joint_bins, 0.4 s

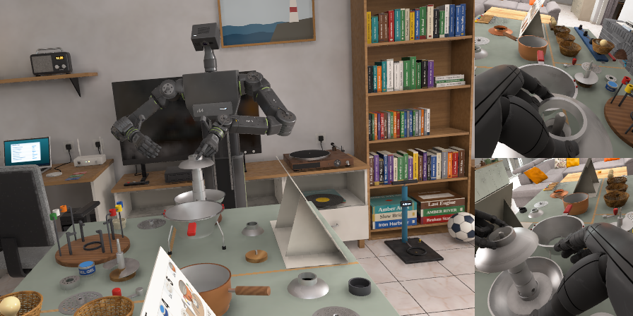R joints 13 55 -14 111 91 -50 26, 487 -196 1041, -11 78 -61, 99 15 0, 81, tips 13 -10 103, 18 89 104, 3 90 105, -11 90 102, -24 88 86. L joints 49 30 -67 108 13 -58 115, 560 -23 1018, 26 -72 -65, -94 -34 1, 33, tips 13 -11 104, 13 -76 106, 5 -38 52, -9 -36 47, -18 -35 43. Torso joints 806. Base. Camera 2226 288 1348, -98 -9 -20, -7 99 -8

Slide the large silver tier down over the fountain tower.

128 128 128 128 128 128 128 255 128 128 128 128 128 128 128 128 128 128 128 128 128 128 128 119 127 123 117 114 142 134 57 128 128 128 128 128 128 128 128 128 128 128 128 128 128 128 128 128 128 128
